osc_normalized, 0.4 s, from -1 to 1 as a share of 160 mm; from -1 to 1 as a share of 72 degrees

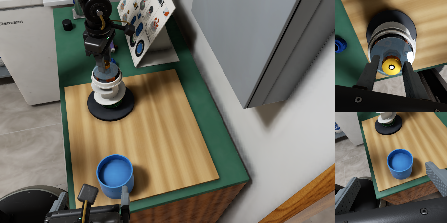R 453 -132 280, 2 76 -65, 100 0 3, 110. L 463 307 213, 0 0 -100, -35 -94 0, 39. Camera 541 -329 837, 12 57 -81, 99 -12 6

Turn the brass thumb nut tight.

[0.000, 0.000, 0.000, 0.000, 0.000, 0.000, -1.00, 0.000, -0.002, -0.003, 0.002, 0.002, 0.614, 0.29]
